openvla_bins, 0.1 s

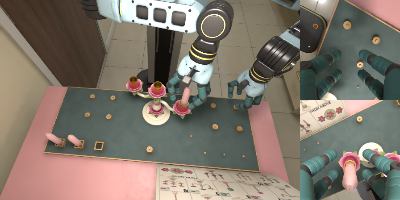R 100 -7 520, -15 70 70, -87 -43 25, 38, tips 18 -27 131, 19 27 131, -19 28 131, -19 -28 131. L 314 -5 633, 1 48 87, 36 81 -45, 26, tips 19 21 131, 19 -21 131, -19 -21 131, -19 21 131. Base. Camera 696, -1 -48 -87

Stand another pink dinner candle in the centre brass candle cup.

131 122 129 128 128 128 88 128 128 128 128 128 128 128 128 128 128 128 128 128 128 128 128 128 128 59 128 128 128 128 128 128 128 128 128 128 128 128 128 128 128
